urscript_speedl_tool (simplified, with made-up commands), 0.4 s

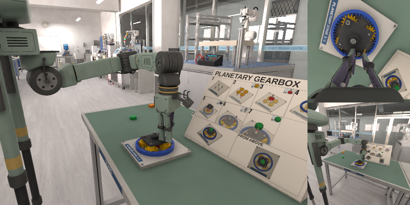R 46 290 615, 0 100 0, 57 0 82, 18. Base. Camera 354, 0 27 96, 100 0 0

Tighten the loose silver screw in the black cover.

speedl(in_tool([0.006, 0.012, 0.000, 0.00, 0.00, -2.06]), a=5)
rq_move(217)
set_base([0.000, 0.000, 0.000])
